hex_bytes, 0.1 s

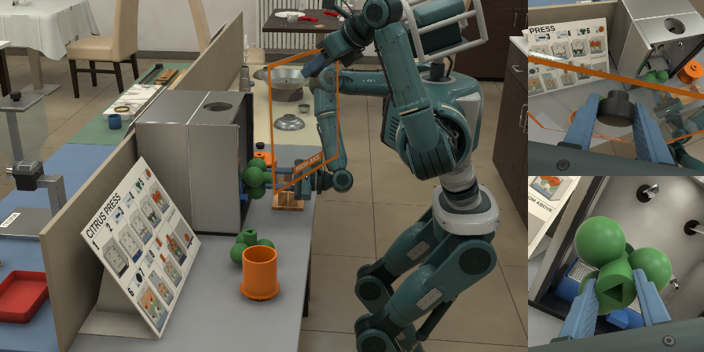R 13 776 1683, -99 1 12, 8 -71 70, 36. L 103 361 1344, -60 67 44, 60 1 80, 35. Base. Camera 1685, 0 41 91, 100 1 0

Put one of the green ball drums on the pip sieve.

80780581F800800800FEC800800800800800800FFF800800800
